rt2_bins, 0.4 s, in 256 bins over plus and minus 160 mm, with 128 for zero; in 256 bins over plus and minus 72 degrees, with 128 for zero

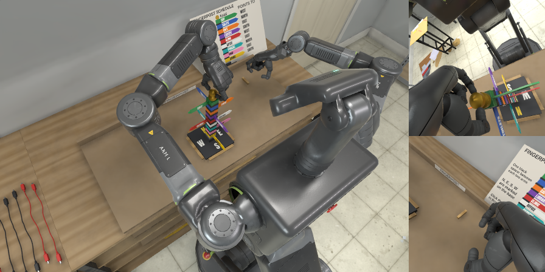R 472 -341 178, -10 29 -95, 94 34 0, 25, tips 16 19 106, 16 75 108, 6 43 74, -10 40 66, -21 39 60. L 403 -52 313, 23 -2 -97, 95 22 22, 16, tips 19 -25 107, 18 -68 108, 7 -45 63, -10 -43 56, -22 -42 51. Base. Camera -76 328 1004, 43 -31 -85, -57 -82 1

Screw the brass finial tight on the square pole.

0 128 128 128 128 128 128 187 128 128 128 128 128 128 128 128 128 128 128 128 128 128 128 129 131 127 128 127 207 194 127 132 128 127 124 128 128 128 134 128 130 133 128 130 132 128 128 128
